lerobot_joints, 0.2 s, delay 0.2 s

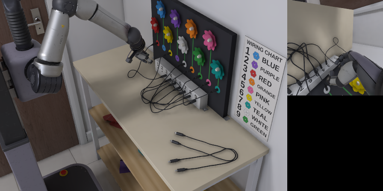R joints 156 -9 -5 110 -119 31 25, 527 -122 181, 56 -31 -77, 0 93 -38, 13, tips 14 21 91, 14 58 92, 5 36 62, -8 34 56. Torso joints 724. Base. Camera -97 -1260 1013, 36 70 -62, 87 -49 -6
{"j1.pos": 156.1, "j2.pos": -8.7, "j3.pos": -4.6, "j4.pos": 110.4, "j5.pos": -119.0, "j6.pos": 31.0, "j7.pos": 24.6, "grip.pos": 17, "thumb_x.pos": 14.1, "thumb_y.pos": 21.0, "thumb_z.pos": 91.0, "index_x.pos": 14.1, "index_y.pos": 57.6, "index_z.pos": 91.8, "middle_x.pos": 5.0, "middle_y.pos": 36.4, "middle_z.pos": 62.1, "ring_x.pos": -8.5, "ring_y.pos": 33.7, "ring_z.pos": 55.5, "t1.pos": 724.4, "forward.pos": 0.0, "left.pos": 0.0, "turn_left.pos": 0.0}

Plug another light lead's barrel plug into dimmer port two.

{"j1.pos": 156.2, "j2.pos": -8.9, "j3.pos": -4.4, "j4.pos": 110.4, "j5.pos": -118.9, "j6.pos": 31.0, "j7.pos": 24.8, "grip.pos": 16, "thumb_x.pos": 14.7, "thumb_y.pos": 20.6, "thumb_z.pos": 91.3, "index_x.pos": 14.3, "index_y.pos": 58.0, "index_z.pos": 91.9, "middle_x.pos": 5.0, "middle_y.pos": 36.5, "middle_z.pos": 62.3, "ring_x.pos": -8.5, "ring_y.pos": 33.7, "ring_z.pos": 55.1, "t1.pos": 724.4, "forward.pos": 0.7, "left.pos": -99.4, "turn_left.pos": -0.1}
